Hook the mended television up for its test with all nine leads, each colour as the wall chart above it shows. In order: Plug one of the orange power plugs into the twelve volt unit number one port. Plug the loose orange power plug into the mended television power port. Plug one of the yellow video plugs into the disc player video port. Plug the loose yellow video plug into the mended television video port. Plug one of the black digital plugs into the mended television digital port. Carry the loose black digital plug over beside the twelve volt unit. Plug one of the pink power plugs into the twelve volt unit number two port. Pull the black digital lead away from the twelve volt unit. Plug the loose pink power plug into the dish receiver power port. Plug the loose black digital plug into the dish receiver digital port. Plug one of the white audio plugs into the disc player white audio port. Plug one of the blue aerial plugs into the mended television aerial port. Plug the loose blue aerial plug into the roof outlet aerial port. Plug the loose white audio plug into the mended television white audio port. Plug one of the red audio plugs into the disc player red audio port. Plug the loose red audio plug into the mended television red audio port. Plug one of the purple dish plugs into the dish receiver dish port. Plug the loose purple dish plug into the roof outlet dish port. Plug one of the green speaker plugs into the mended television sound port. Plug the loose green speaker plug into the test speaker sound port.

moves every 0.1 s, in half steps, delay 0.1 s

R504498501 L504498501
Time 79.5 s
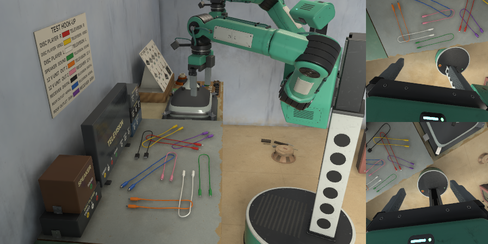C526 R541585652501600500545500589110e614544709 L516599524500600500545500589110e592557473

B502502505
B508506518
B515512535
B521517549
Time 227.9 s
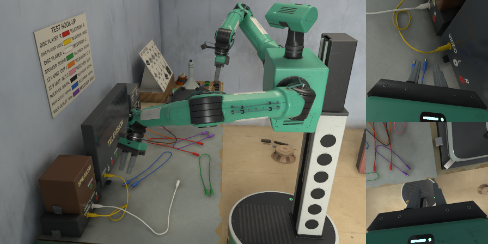C526 R542635651487599502512500599030e583567735 L440683521471587459418500557030e518601483

hold
hold
L501498496
hold
L500498498
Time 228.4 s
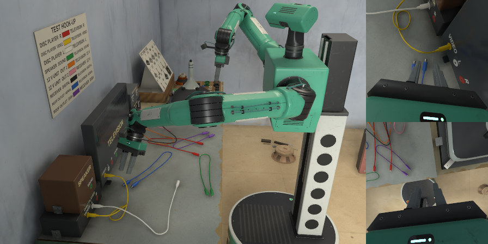C526 R542635651487599502512500599030e583568735 L440683520471587459418500557030e518601483

hold
hold
hold
L504524501
L504548501498502500500
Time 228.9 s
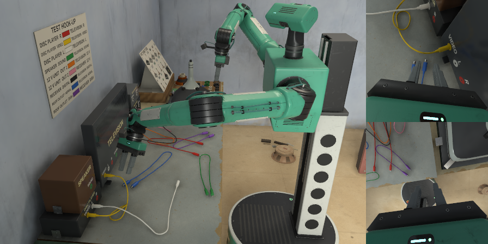C526 R542635651487599502512500599030e583568735 L440684520471587459418500557030e518601483

L504556499498504500500
L504550501
L504536501e493516511
L502520500
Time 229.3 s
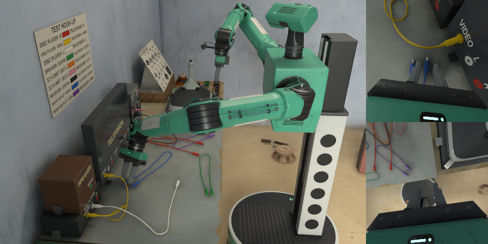C526 R542635651487599502512500599030e583568735 L440696521471586459419501559030e517607484

hold
hold
L502500499500500500470
hold
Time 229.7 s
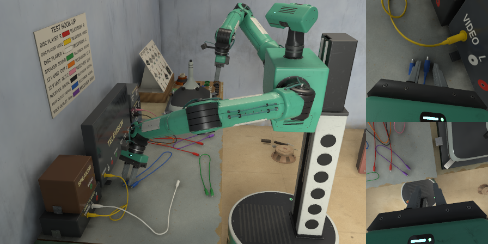C526 R542635651487599502512500599030e583567735 L440697521471586459419500559030e516608485

hold
hold
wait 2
L501474502500502500500
L502446509500508500500
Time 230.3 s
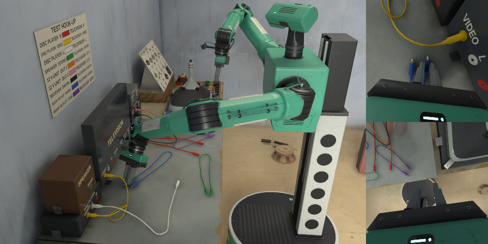C526 R542635651487599502512500599030e583567735 L440697521470586459419500559012e516608485

L503422528500522500500
L507414545500536500500e513454491
L511418564500544500500e508454500
L513432581500548498500e505464505
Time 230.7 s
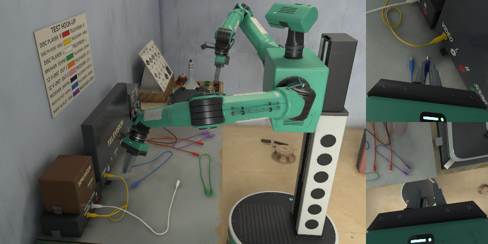C526 R542635651487599502512500599030e583568735 L441682526464586464430500571012e519600482

L513454596500550498500e496478517
L511474604500550500500e489486526
L507494607500550500500e483496535
L503510606502550500500e478512540
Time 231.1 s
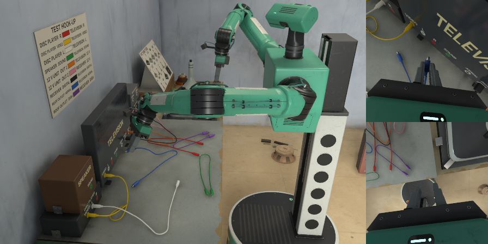C526 R542635651487599502512500599030e583568735 L443672547454586480461501592012e518594485

L494532598502550499500e475526541
L487546585500548500500e475536541
L483546562500538500500e482532533
L483536535502528500500
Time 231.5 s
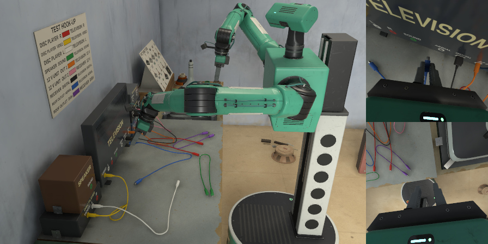C526 R542635651487599502512500599030e583567735 L441678568450587498498501600012e513598494

L491518512502514500500
hold
L500498498
hold
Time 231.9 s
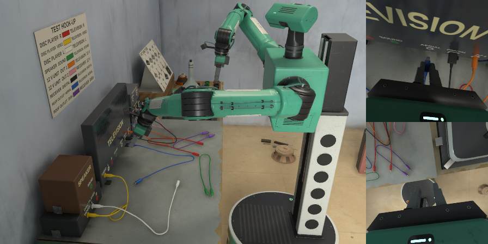C526 R542635651487599502512500599030e583567735 L439683573451587505511500599012e512601497

hold
L489498501500500498500
L479498503
L479498503500500498500
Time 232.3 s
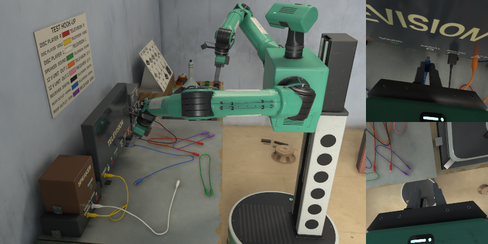C526 R542635651487599502512500599030e583567735 L438683573451587505511500599012e511602497

L485498501
L490496500
L492496500
L491498502
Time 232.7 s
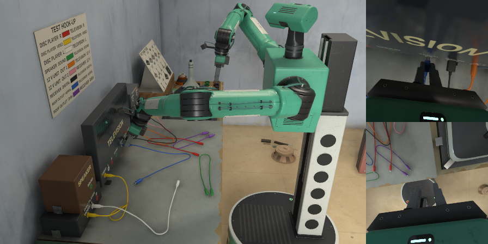C526 R542635651487599502512500599030e583567735 L434683574452588505511500599012e510603499

L489498501
L490498500
L492498500
hold
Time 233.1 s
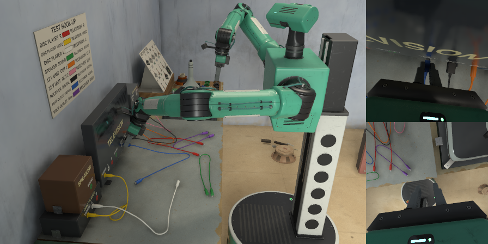C526 R542635651487599502512500599030e583567735 L433683574453588505511500599012e510604500

hold
L487498501
L481498502
L479498501
L477498502
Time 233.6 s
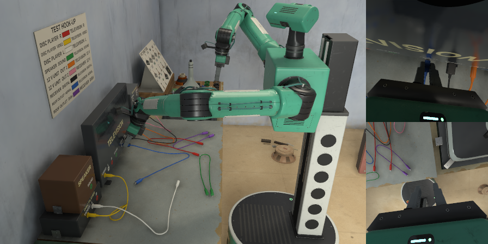C526 R542635651487599502512500599030e583568735 L432683574453588505511500599012e510604501

hold
hold
L487498501
L494498501e500496502
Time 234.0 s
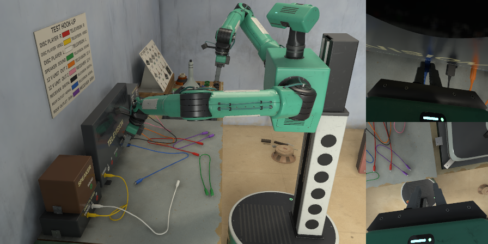C526 R542635651486599502512500599030e583568735 L431683574454589505511500599012e510605502

L500498500e503492497
L504498499
hold
hold
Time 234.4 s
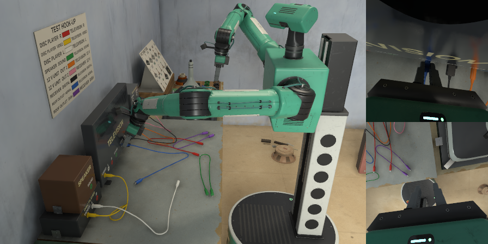C526 R542635651487599502512500599030e583568735 L431683574453588505511500599012e510603501

L504498499500500500512
hold
hold
hold
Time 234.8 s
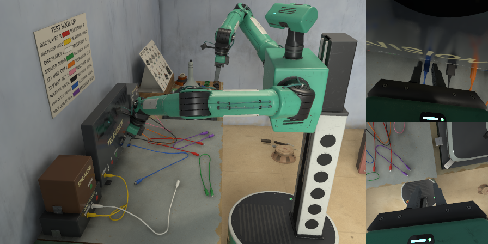C526 R542635651487599502512500599030e583568735 L432683574452588505511500599024e510603501

L504494499
L514478493
L527460482500496500500
L537456451500478502500
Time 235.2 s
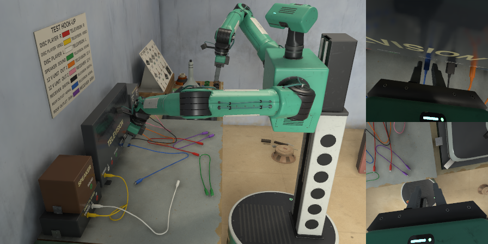C526 R542635651487599502512500599030e583568735 L433682573452588505511500599024e511602500

L544466420500458502503e524468452
L543482401500446500500e524476454
L536496396500440500505e524488454
L533508393500440502500e520500460
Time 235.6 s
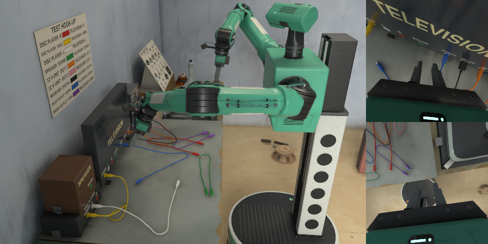C526 R542635651487599502512500599030e583567735 L442674558452587492484500599024e516595489

L531516392500440502506e520502462
L530522394498440500500
L528528402498444500500
L521530425498456501500
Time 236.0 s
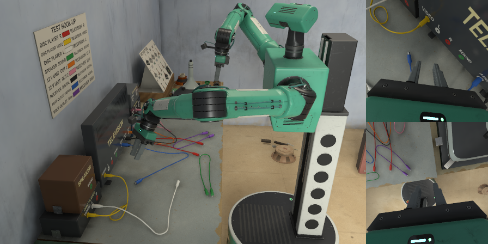C526 R542635651487599502512500599030e583567735 L449678535460587471442500581030e521596480

L514524450498468501500
L508512475500484500500
L504502493
L502498500500500500500
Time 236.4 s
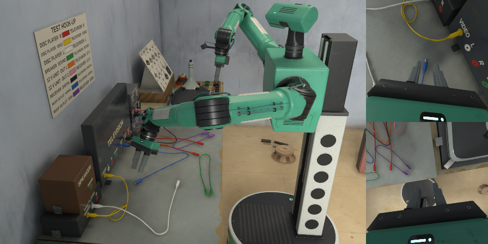C526 R542635651487599502512500599030e583567735 L452683523468586462423500564030e522599477

hold
L502502500
L502524500e491508512
L504546501500502500500e488518514
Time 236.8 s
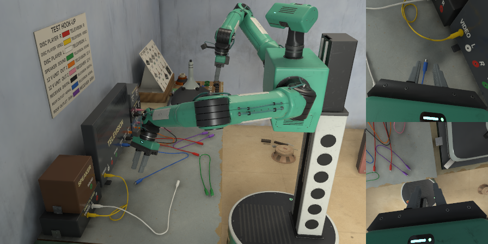C526 R542635651487599502512500599030e583567735 L452684523468586461423500564030e522600477

L504552501e489524512
L502548500
L502534500
L504522501
